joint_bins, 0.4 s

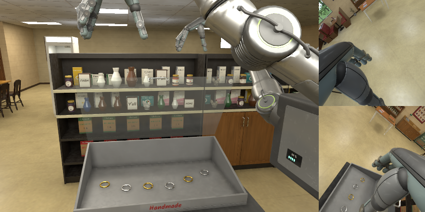R joints 43 126 89 122 -94 12, 366 -567 933, 1 0 -100, 100 -1 1, 114, tips 18 -13 147, 25 124 148, 5 125 149, -15 125 145, -33 123 122. L joints 124 9 26 14 -109 24, 726 -25 964, 0 0 -100, -100 0 0, 114, tips 18 13 147, 25 -124 148, 5 -124 149, -15 -125 145, -33 -123 122. Torso joints 900. Camera 703 540 925, -14 -96 -25, -99 15 1

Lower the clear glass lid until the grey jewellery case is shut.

142 88 124 63 123 140 255 128 128 128 128 128 128 128 128 128 128 128 128 128 128 128 127 128 131 128 126 128 255 128 128 128 128 128 128 128 128 128 128 128 128 128 128 128 128
